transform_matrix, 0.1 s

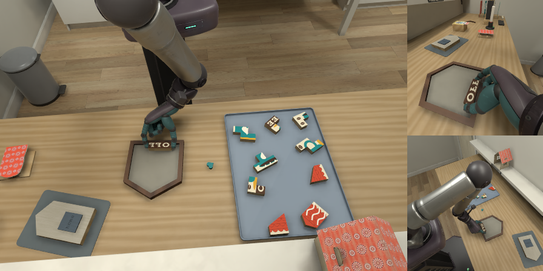R 380 -67 28, 54 -11 -83, -21 -98 0, 46, tips 16 4 125, 15 87 126, 6 45 62, -10 43 56, -22 42 51. Base. Camera 856 9 750, -55 7 -83, 19 98 -4
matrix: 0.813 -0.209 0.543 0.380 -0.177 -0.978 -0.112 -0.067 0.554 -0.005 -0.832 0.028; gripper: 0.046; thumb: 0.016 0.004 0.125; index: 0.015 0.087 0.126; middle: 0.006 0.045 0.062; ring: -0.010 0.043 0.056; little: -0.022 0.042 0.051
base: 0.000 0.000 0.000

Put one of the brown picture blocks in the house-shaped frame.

matrix: 0.813 -0.209 0.543 0.379 -0.176 -0.978 -0.112 -0.066 0.554 -0.005 -0.832 0.031; gripper: 0.051; thumb: 0.015 0.001 0.125; index: 0.015 0.091 0.126; little: -0.021 0.041 0.051
